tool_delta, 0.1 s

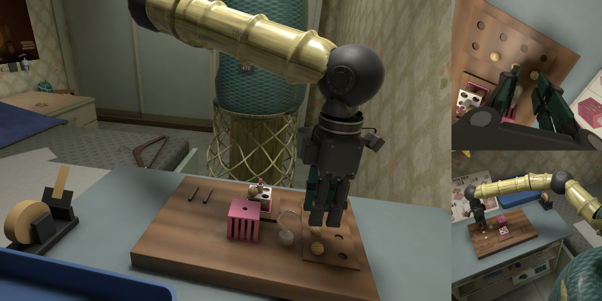R 177 295 408, 0 100 1, -5 1 -100, 32. Camera 417, 1 41 91, 100 -2 0

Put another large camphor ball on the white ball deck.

R516519521499501514500
